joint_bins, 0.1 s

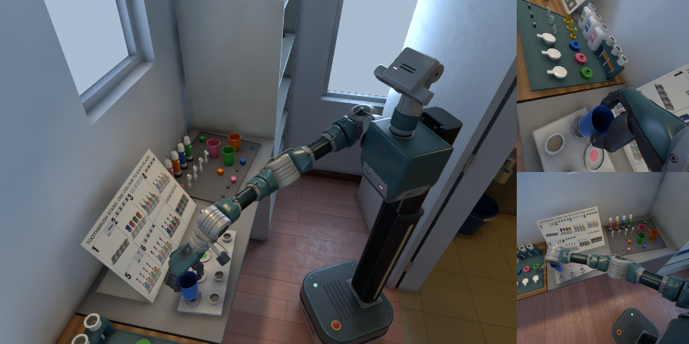R joints 71 -7 -49 39 28 -66 27, 754 93 105, -1 0 -100, 99 17 -1, 49, tips 15 14 124, 24 78 125, 7 78 125, -10 42 56, -22 42 51. Torso joints 715. Base. Camera 749 643 1002, -26 -70 -66, -94 33 2

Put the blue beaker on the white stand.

129 128 125 126 131 130 129 92 128 128 128 128 128 128 128 128 128 128 128 128 128 128 128 128 128 128 128
